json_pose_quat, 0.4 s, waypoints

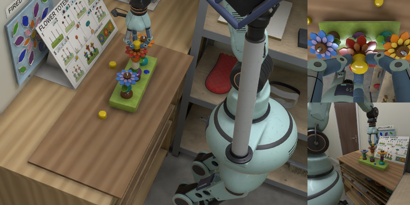R 416 -4 236, 0 1 -100, -33 -95 0, 25, tips 0 -20 146, 19 10 146, -18 10 146. Base. Camera -184 1170 1378, 26 -62 -74, -88 -47 8
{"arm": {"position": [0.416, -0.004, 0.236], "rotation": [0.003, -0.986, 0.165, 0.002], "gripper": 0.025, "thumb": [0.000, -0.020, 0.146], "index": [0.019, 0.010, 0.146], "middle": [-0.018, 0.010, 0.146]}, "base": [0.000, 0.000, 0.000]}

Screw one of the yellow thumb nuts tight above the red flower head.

{"arm": {"position": [0.417, -0.004, 0.237], "rotation": [-0.002, -0.802, 0.597, 0.002], "gripper": 0.011, "thumb": [0.000, -0.011, 0.142], "index": [0.008, 0.003, 0.141], "middle": [-0.007, 0.004, 0.141]}}
